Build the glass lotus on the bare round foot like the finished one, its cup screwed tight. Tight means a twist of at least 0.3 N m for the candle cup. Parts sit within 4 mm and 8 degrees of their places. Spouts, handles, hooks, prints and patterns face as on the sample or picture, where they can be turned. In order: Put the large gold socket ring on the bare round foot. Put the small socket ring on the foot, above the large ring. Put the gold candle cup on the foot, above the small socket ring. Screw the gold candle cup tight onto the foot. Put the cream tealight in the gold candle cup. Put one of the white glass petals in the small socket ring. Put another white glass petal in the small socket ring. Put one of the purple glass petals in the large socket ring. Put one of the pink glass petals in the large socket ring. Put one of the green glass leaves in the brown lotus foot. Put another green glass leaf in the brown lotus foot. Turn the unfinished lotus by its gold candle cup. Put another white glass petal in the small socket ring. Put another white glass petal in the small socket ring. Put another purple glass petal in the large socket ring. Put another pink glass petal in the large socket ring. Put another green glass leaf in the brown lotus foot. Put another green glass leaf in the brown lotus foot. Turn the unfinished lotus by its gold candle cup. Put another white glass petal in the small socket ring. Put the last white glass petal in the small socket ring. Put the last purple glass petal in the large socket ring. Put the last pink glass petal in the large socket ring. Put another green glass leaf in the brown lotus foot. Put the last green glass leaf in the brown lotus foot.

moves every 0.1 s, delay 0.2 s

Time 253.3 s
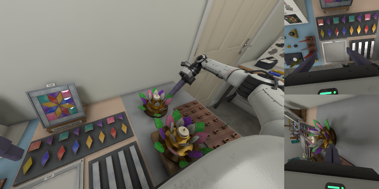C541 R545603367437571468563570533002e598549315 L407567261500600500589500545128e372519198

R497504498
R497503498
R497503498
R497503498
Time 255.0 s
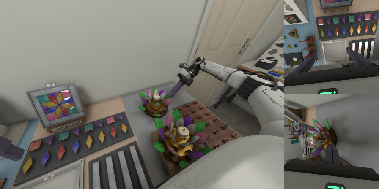C541 R543605366437571468563570533017e598550314 L407567261500600500589500545128e372519198

hold
R502497501
R506493503
R511488505
R515484505500500500503
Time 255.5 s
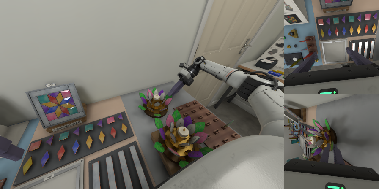C541 R545604367437571468563570533017e598549314 L407567261500600500589500545128e372519198

R521484500500497498500
R527486491501493496500
R532489480504485494500
R538492471507477491500
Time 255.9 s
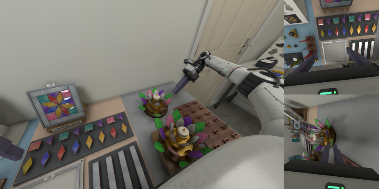C541 R555597365443574464563568539020e599546315 L407567261500600500589500545128e372519198

R541493467510472489500
R542495465511469489500
R542496464512468490500
R542497464513468492500
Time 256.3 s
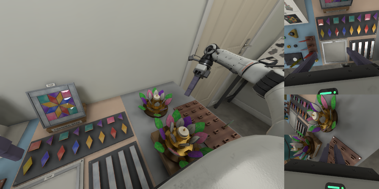C541 R571594353468585459551552568020e608541307 L407567261500600500589500545128e372519198

R541497465515468494500
R540497465516468496500
R539498465516468498500
R537499465516467499500e527488434
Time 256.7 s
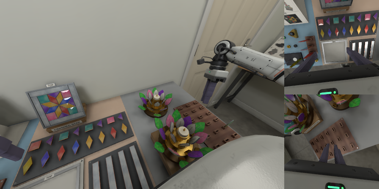C541 R589593337495596472515529595020e623536288 L407567261500600500589500545128e372519198

R535501467515469501500
R532504468513472503500
R526508473509480503500
R519512479505488502500
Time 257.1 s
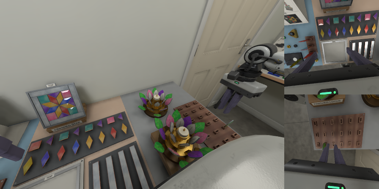C541 R606594321502600497467504594020e632532257 L407567261500600500589500545128e372519198

R512517488
R505522495e500504493
R501522499
R500518500500500500500
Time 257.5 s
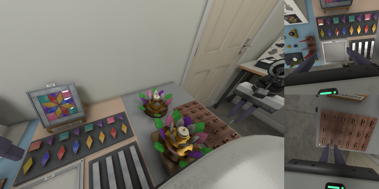C541 R610602317501600500460501592020e632532245 L407567261500600500589500545128e372519198

R501512500
hold
hold
R499499500500500500480
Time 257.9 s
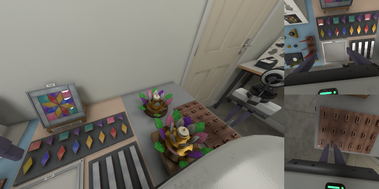C541 R610606317501600500460501592020e632532246 L407567261500600500589500545128e372519198

hold
R500500500
hold
hold
hold
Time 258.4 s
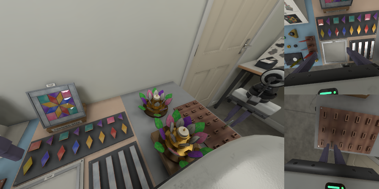C541 R610606317501600500460501592020e632532246 L407567261500600500589500545128e372519198

hold
hold
hold
R500495500
R500487500
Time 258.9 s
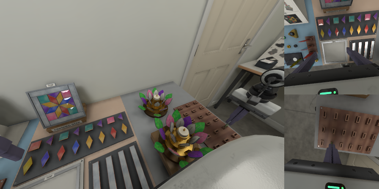C541 R610606317501600500460501592002e632532246 L407567261500600500589500545128e372519198

R495482501499503500500
R488481502497509499500
R480485504494518498500
R475490505491528498500e500502535
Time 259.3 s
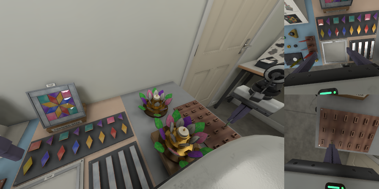C541 R609601317501600499463501593002e632531248 L407567261500600500589500545128e372519198

R472494505489535499500e498505539
R470496505488539500500
R468498505488541502500
R467499506489541504500
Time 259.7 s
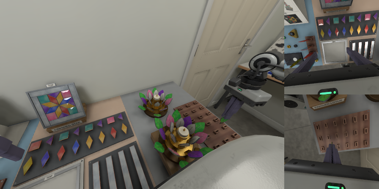C541 R597597319499599484506516599002e631532264 L407567261500600500589500545128e372519198

R467500506490540505500
R467500507491539507500
R467500508492539508500
R467500510493539509500e502501493
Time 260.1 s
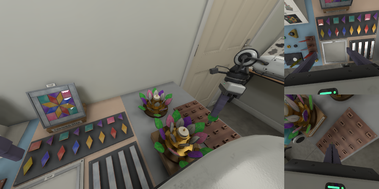C541 R583596322480594474559533574002e630533272 L407567261500600500589500545128e372519198

R468500511495538510500e504503486
R469500512497538511500e504499481
R470501512498537511500e505495475
R472502513499536511500e505496472
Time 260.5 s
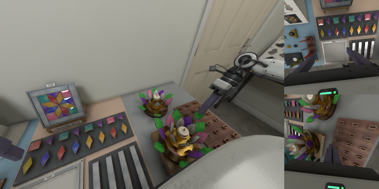C541 R569596326454588484583548528002e631533267 L407567261500600500589500545128e372519198

R473502514501536511500
R474503515503535511500
R475506515504531509500
R476508515503526507500
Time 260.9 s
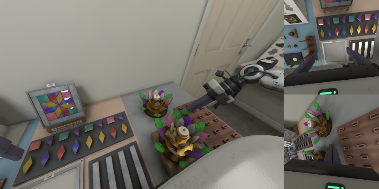C541 R556597332439578513576562482002e632530256 L407567261500600500589500545128e372518198

R479509512502517505500
R483509509502508503500
R490507505
hold
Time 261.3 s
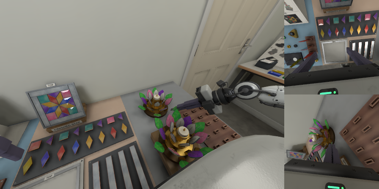C541 R546601338440571537560570462002e631527259 L407567261500600500589500545128e372518198

hold
hold
hold
hold
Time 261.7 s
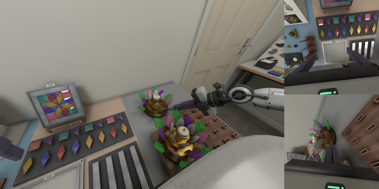C541 R545602338440571537560570462002e631527260 L407567261500600500589500545128e372519198

R501501500
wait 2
R500499500
R502497500
R503496499
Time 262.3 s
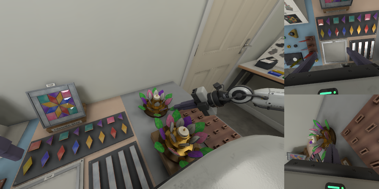C541 R546602338440571537560570462002e631527260 L407567261500600500589500545128e372519198

R501499500
R497503502
hold
hold
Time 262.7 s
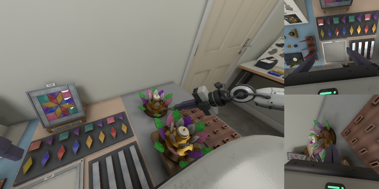C541 R546602339440571537560570462002e631527260 L407567261500600500589500545128e372519198

hold
R500500500
R499501501
R498502502
R498503503e500506504
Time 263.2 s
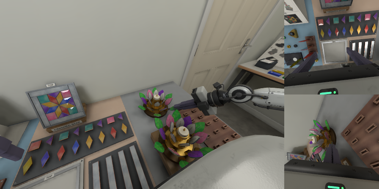C541 R545602339440571537560570462002e631527261 L407567261500600500589500545128e372519198

R497504502e500505504
R497504502
R497504502
R497504502500499500500
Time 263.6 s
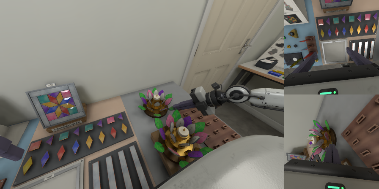C541 R544603340440571537560570462002e631528263 L407567261500600500589500545128e372519198

R497504502
R496504501
R497503501
R498502501
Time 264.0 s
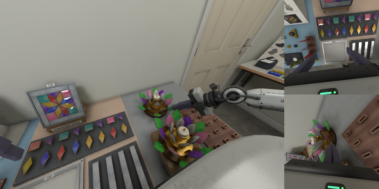C541 R543605341440571537560571463002e631529265 L407567261500600500589500545128e372518198

hold
R500500500
hold
hold
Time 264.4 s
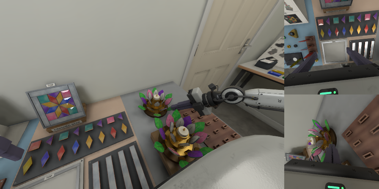C541 R543605341440571537560571463002e631529266 L407567261500600500589500545128e372519198

hold
hold
hold
R499500500500500500515
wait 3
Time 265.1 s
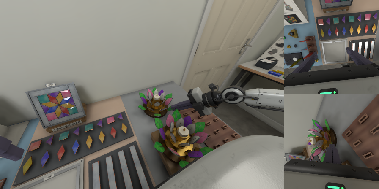C541 R543605341440571537560570463002e631529265 L407567261500600500589500545128e372518198

hold
hold
R501500499
R505495497
R510488494
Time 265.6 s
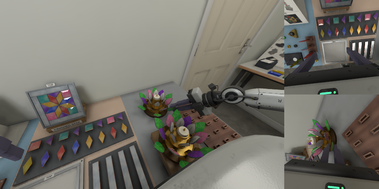C541 R542605341440571537560570463017e631529265 L407567261500600500589500545128e372518198

R515481491
R519476488500500500528
R521468487
R521462486
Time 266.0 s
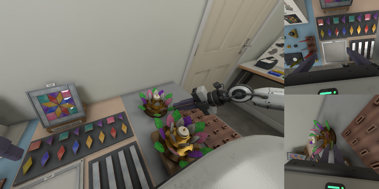C541 R548599338440571537560570462017e632526255 L407567261500600500589500545128e372518198

R519464488e499503465
R515470490e498506476
R511478494
R508485496
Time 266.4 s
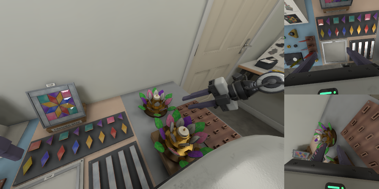C541 R557582332440571537560570463045e631527240 L407567261500600500589500545128e372518198

R504492498
hold
hold
hold
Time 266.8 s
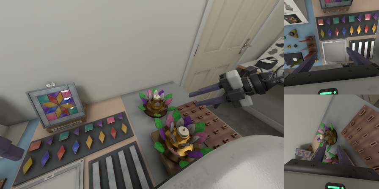C541 R559578331440571537560570463045e631527237 L407567261500600500589500545128e372519198

hold
hold
hold
hold
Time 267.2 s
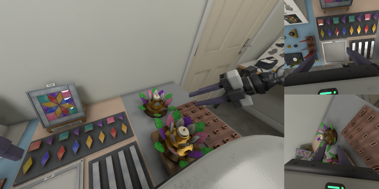C541 R559578331440571537560570463045e631527237 L407567261500600500589500545128e372519198

hold
hold
hold
hold
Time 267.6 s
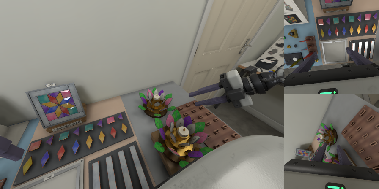C541 R559578331440571537560570463045e631527237 L407567261500600500589500545128e372519198

done
